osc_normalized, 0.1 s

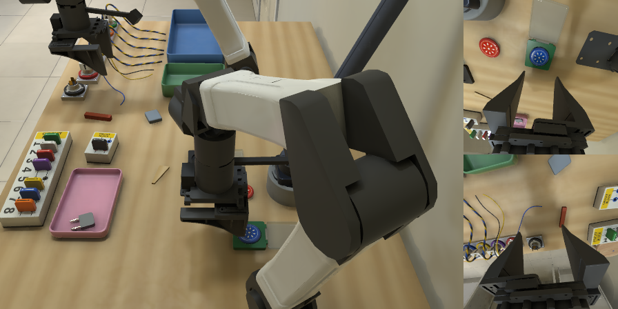R 399 -295 118, -3 -1 -100, 0 100 -1, 75. L 111 124 65, 1 -2 -100, 1 100 -2, 57. Camera 153 561 600, -4 -74 -67, -100 4 2

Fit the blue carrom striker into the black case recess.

[0.000, 0.000, 0.000, 0.000, 0.000, 0.000, -1.00, -0.035, -0.018, -0.025, 0.004, -0.003, -0.002, -0.52]
